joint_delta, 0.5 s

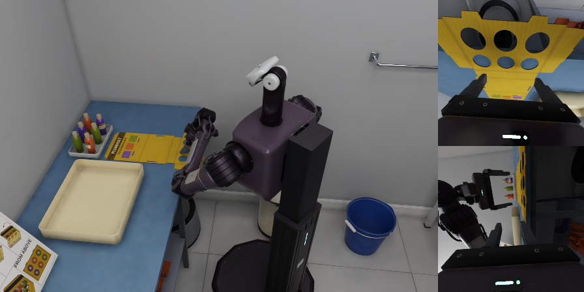R joints 24 54 -112 122 70 4 -64, 341 -62 851, 84 54 1, 0 1 -100, 40. L joints 41 4 -62 89 16 -108 74, 539 -16 860, 44 30 -85, -56 83 0, 104. Torso joints 673. Base. Camera -561 918 2109, 51 -55 -66, -73 -68 -1

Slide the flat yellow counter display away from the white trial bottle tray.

R499498500500501499498500 L499502500502500500500500 B508469515
